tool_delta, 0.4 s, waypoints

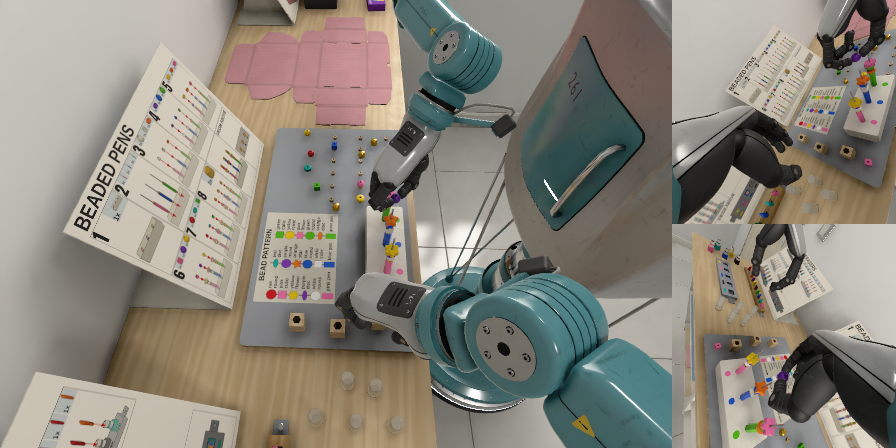R 86 475 355, 0 100 0, -79 0 -62, 4, tips 18 32 106, 18 59 108, 6 43 71. L 51 447 146, 0 100 0, 85 0 -53, 31, tips 15 -24 124, 24 -69 126, 6 -70 125. Base. Camera 660, -1 84 55, 100 1 0

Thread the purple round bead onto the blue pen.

R500499515500500500499t500501499i500498499m500500501 L500500500500500500501t500501500i500500500m500500500
